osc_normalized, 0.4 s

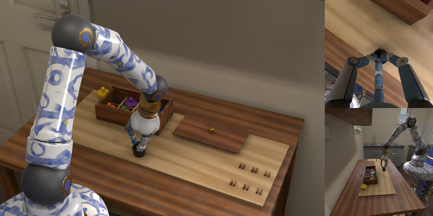R 470 -15 61, 8 29 -95, 3 -96 -29, 11, tips 0 -14 147, 12 6 147, -12 7 147. Base. Camera -532 -595 1050, 72 36 -60, 43 -90 -2

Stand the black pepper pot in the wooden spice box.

[0.005, 0.004, 0.082, 0.000, 0.001, -0.007, 1.00, 0.000, 0.050, -0.027, -0.062, -0.035, -0.039, 0.062, -0.034, -0.039, 0.000, 0.000, 0.000]
